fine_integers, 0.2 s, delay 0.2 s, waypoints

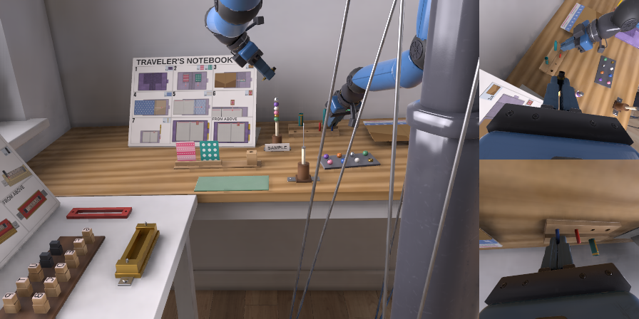R 525 -340 44, 66 -15 -74, 23 97 0, 6. L 591 -135 224, -15 -64 -75, -96 27 -4, 10. Base. Camera -484 621 495, 79 -47 -39, -53 -85 -5
52548,-33989,4445,2759,23896,-1042,565,59058,-13499,22368,15129,-20201,6171,974,0,0,0

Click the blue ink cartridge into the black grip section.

52548,-33989,5445,2759,23888,-1044,39,59009,-13519,22393,15127,-20197,6173,0,39,4,6
